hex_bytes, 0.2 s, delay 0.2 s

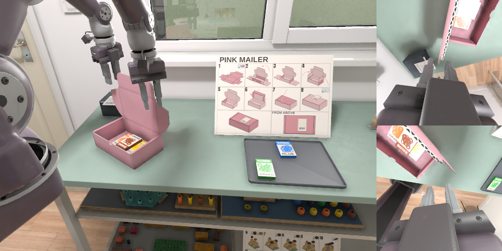R -116 310 638, 5 100 -4, 96 -3 29, 28. L -286 305 840, -3 100 8, -64 4 -77, 28. Base. Camera 524, -2 52 85, 100 4 0

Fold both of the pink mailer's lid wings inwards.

8598817E87DF7EA623B43800800800800800800B45800800800
